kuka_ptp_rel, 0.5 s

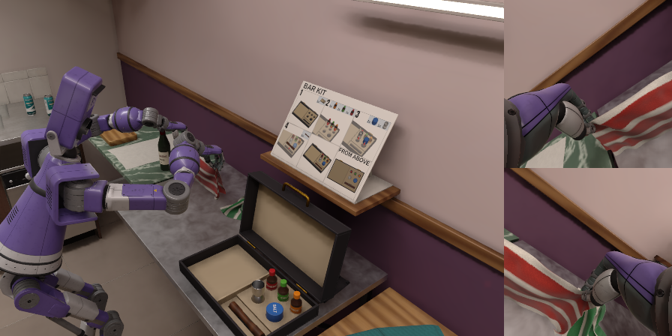R joints 106 31 -67 94 37 -80 57, 658 -86 191, 24 0 -97, 97 0 24, 0, tips 14 39 124, 19 51 126, 4 50 125, -13 47 122. L joints 110 49 -74 97 48 -67 52, 657 207 191, 24 0 -97, -97 0 -24, 0, tips 15 -37 124, 21 -52 125, 5 -50 126, -12 -47 122. Torso joints 411. Base. Camera -170 -1491 1077, 51 71 -48, 81 -59 0

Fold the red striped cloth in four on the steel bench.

R: PTP_REL {A1 -2.54, A2 1.41, A3 -0.78, A4 3.35, A5 -2.05, A6 0.14, A7 2.31}
R: GRIP(0.2)
L: PTP_REL {A1 -1.62, A2 1.82, A3 -1.97, A4 3.26, A5 -2.31, A6 1.35, A7 3.27}
SET_torso({t1 1.0})
